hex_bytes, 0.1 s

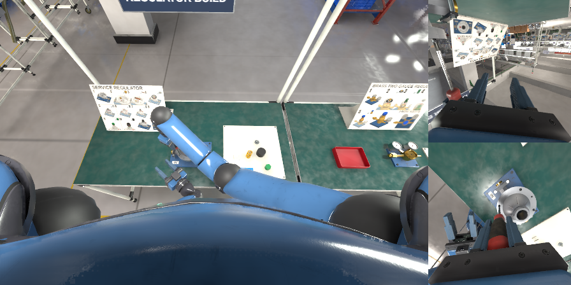R -189 707 348, -1 100 1, 48 0 88, 30. L -251 767 258, -75 -3 66, -64 -22 -74, 49. Base. Camera 942, 0 89 45, 100 0 0

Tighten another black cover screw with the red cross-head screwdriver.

8008008008018085E4FDD8008008008008008007BD800800800
